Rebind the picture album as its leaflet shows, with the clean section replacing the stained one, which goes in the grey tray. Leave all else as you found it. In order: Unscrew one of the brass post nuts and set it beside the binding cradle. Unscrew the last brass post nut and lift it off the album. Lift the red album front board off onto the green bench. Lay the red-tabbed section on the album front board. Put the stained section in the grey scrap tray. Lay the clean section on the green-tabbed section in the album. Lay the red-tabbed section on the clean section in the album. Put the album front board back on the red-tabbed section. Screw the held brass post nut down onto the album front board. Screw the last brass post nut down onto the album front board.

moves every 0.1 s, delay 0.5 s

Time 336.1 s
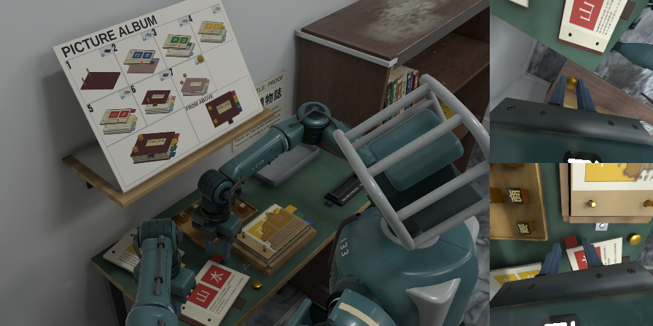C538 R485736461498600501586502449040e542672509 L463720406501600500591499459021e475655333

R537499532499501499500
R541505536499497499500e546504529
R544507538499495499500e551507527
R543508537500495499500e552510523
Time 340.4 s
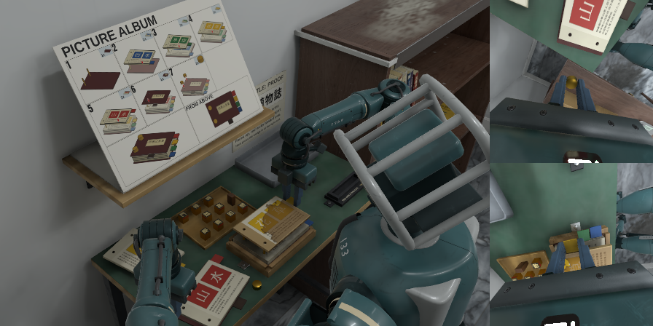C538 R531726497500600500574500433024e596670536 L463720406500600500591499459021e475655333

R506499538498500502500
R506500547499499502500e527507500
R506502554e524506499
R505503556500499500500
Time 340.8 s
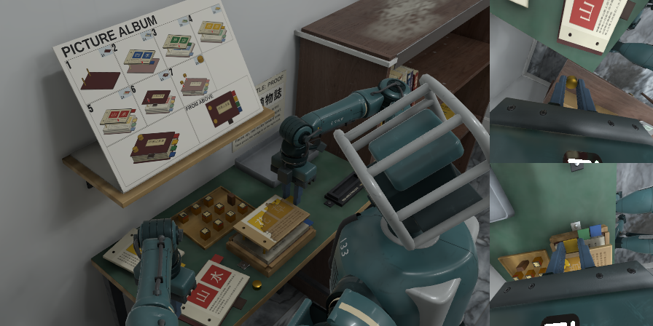C538 R531725497500600500574500433024e596670536 L463720406501600500591499459021e475655333

R505505557501498499500
R504506557
R504506558
R504506557501500499500
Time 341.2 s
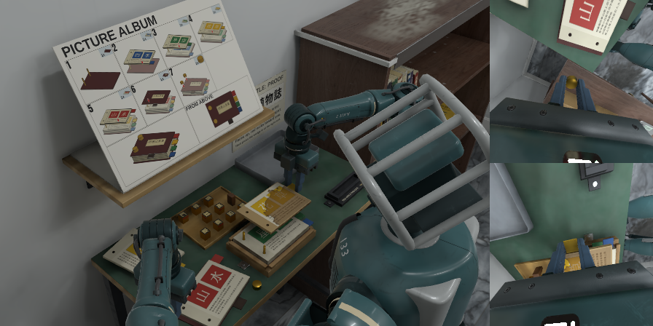C538 R533725512497600498574501433024e607673536 L463720406501600500591499459021e475656333

R504506558
R503507557501501499500e487498501
R503507554501502500500
R502507548501502500500
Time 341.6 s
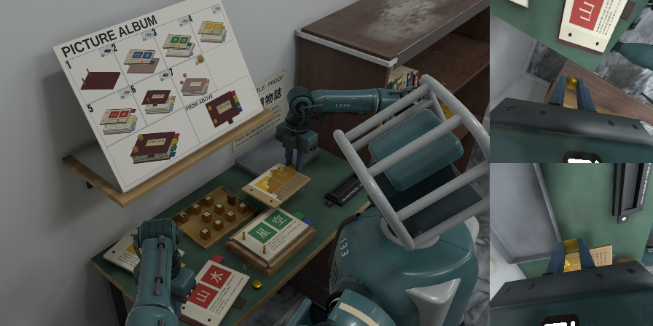C538 R535727537497600498576501435024e612676536 L463720406501600500591499459021e475656333

R501506538501502500500
R500504526
R499502513
R499501504500500500500
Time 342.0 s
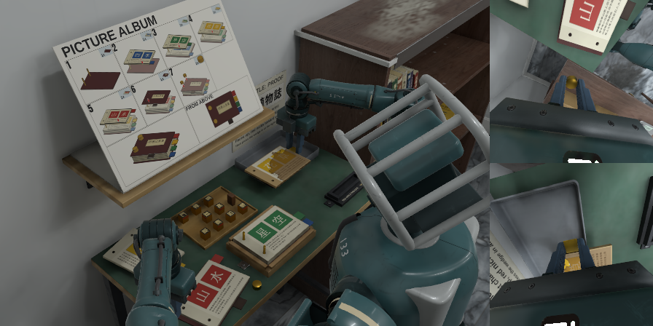C538 R537730562499600499575500434024e608677537 L463720406500600500591499459021e475655333

R499500500
hold
hold
hold
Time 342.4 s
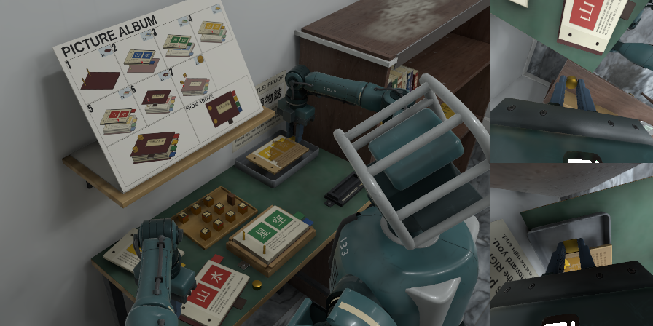C538 R538732579499600500573500432024e601678537 L463720406500600499591499459021e475655333

hold
R499499499
hold
hold
hold
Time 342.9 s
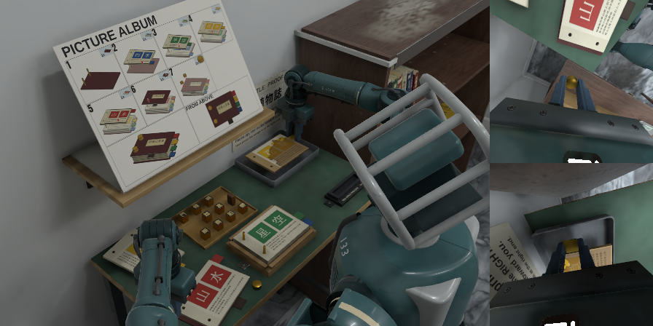C538 R538733580500600500573500432024e600678537 L463720406501600499591499459021e475655333

R499507502
R498515504500499500500
R498517504
R498514504500499500500
R498511503
R498509503500499500500
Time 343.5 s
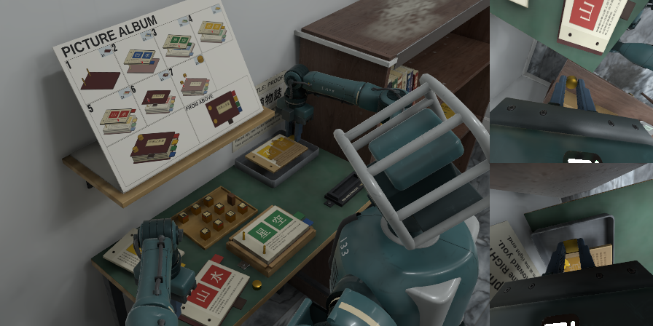C538 R538733580500600500573500432024e600678537 L463720406501600499591499459021e475655333

R499505501
hold
hold
hold
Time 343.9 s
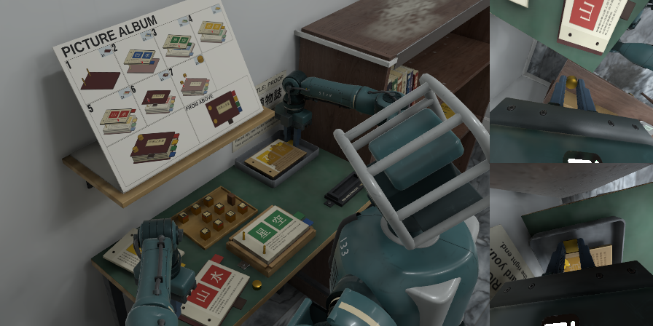C538 R537739582500600500574500433024e598680537 L463720406500600499591499459021e475655333

hold
R500500500
R500501500
R500502500
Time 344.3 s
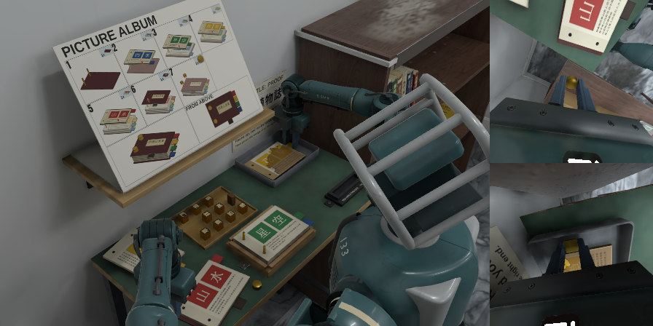C538 R536742582500600500575500434024e597681537 L463720406501600500591499459021e475655333

R500502500
R500503500
R500503500
R500500500
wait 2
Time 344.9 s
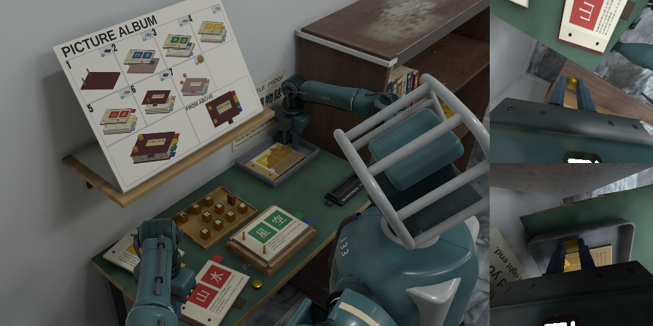C538 R536742582500600500575500434024e597681537 L463720406501600499591499459021e475655333

hold
hold
hold
R500500500500500500516
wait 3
R500499500
R500494500
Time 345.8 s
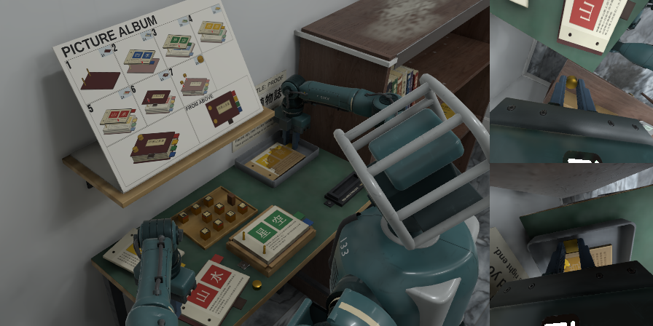C538 R536742583500600500575500434024e597681537 L463720406501600500591499459021e475655333

R500487500
R500484500
R500483499499500500500
R500483499
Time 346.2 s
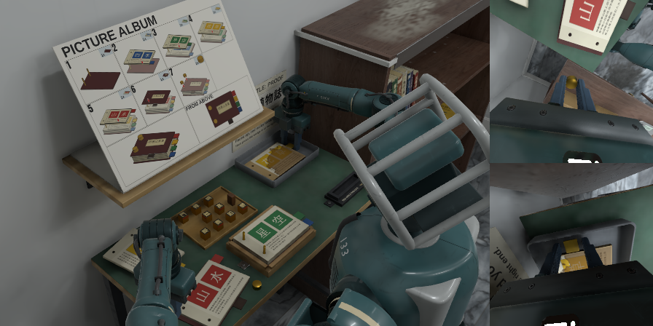C538 R536742583500600500575500434040e597681537 L463720406500600500591499459021e475655333

R499483497500501500500
R496486488501504502500
R493490476502507504500
R489494462503510506500
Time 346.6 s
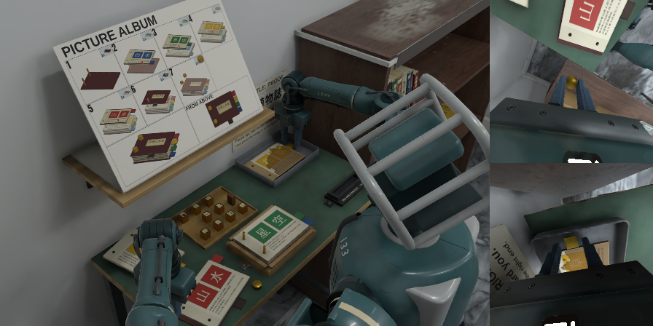C538 R536738583500600500575500434040e597680537 L463720406500600500591499459021e475655333

R485497450503514508500
R484498444503516510500
R483499441502516511500
R482500441502516511500e513498498
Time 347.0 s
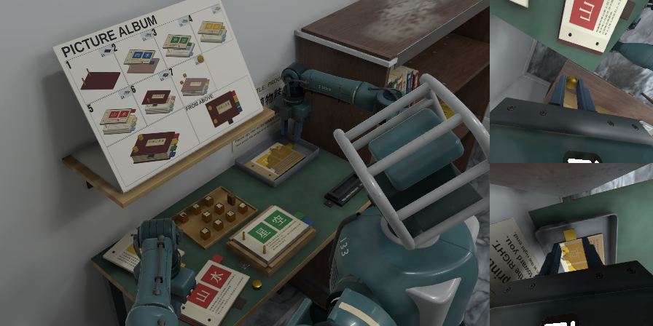C538 R536731580499600500573501432040e598678537 L463720406501600499591499459021e475655333

R481500440501516511500
R479499441500516510500
R477499442499516509500
R475499444498516508500
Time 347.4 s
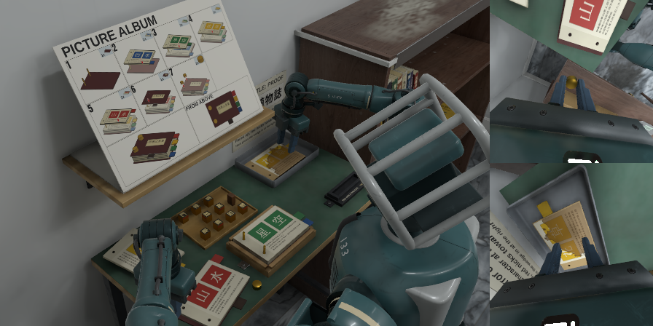C538 R530729560488599507558513420040e609678537 L463720406501600499591499459021e475655333

R474499446497516507500
R472499448496516505500e454488497
R469498449495516503500
R467498449495516502500
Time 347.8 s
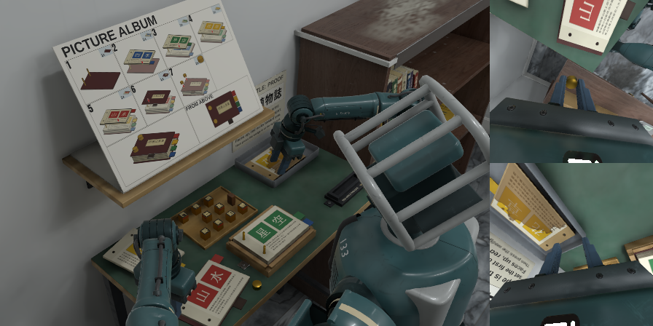C538 R522728534474596513535522409040e611677536 L463720406501600500591499459021e475656333

R465499449495516501500
R462498450494515500500e439492475
R461499452494515499500e442494470
R461501452494515498500e445496465
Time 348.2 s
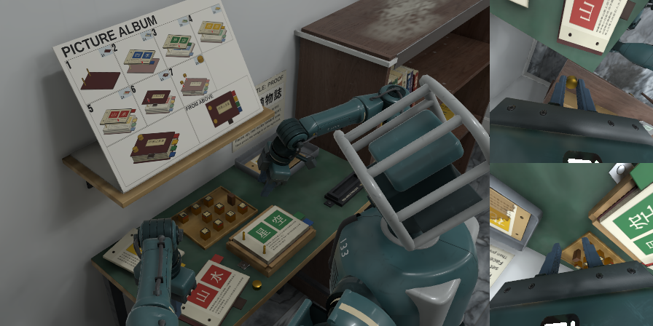C538 R511728511469593517511521403040e595674536 L463720406500600499591499459021e475655333

R460504453494515498500
R460506455495515499500
R461508457495514500500
R463511461495512500500
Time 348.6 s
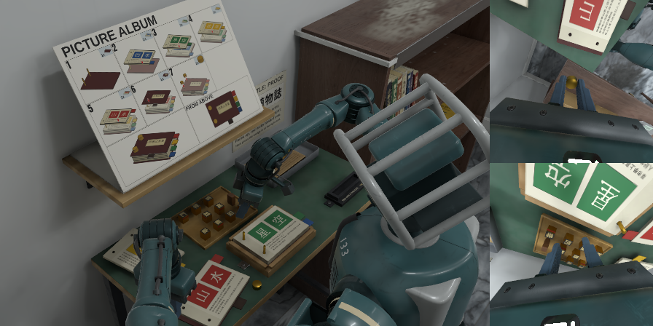C538 R496727489472595516488513402040e569670529 L463720406500600499591499459021e475655333

R466513466496511500500
R473512475497508499500
R481508484498505500500
R490504493499503501500
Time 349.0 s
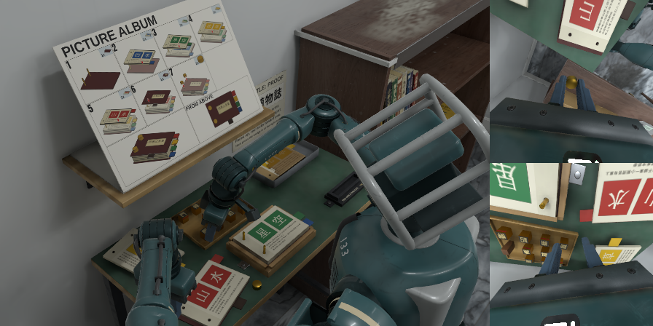C538 R478729468478597514466506406040e545670512 L463720406500600499591499459021e475655333

hold
R500500501500500500500
hold
R500500500
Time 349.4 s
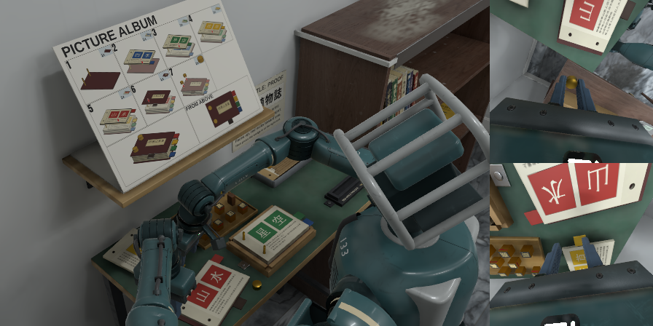C538 R464734453482598511451501413040e532675495 L463720406500600499591499459021e475655333

R500501500499500499500
R499505500497500495500
R498508501494499491500
R498510501493499489500
